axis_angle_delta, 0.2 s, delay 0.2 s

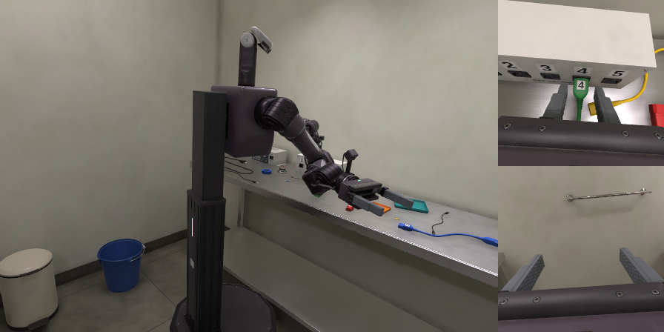R 82 -689 256, 2 -100 -7, -100 -2 2, 110. L 654 116 97, 63 17 -76, 26 -97 -1, 38. Base. Camera -545 -1058 506, 50 83 -26, 86 -50 6

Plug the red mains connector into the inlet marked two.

right position: 0.0 0.0 0.0; rotation: -0.65 -0.73 0.21 0.1
left position: -2.1 -0.2 3.9; rotation: 0.17 0.47 -0.87 19.4; gripper: 4.2
base: 0.0 0.0 0.0
